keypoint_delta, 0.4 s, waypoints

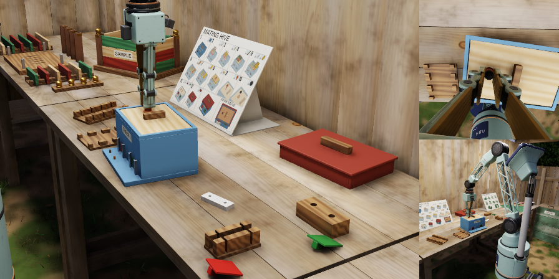R -175 464 1500, 0 100 0, 39 0 -92, 18. Base. Camera 634, 0 37 93, 100 0 0

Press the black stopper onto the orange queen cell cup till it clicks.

R501501500496500510504500491 B500500500
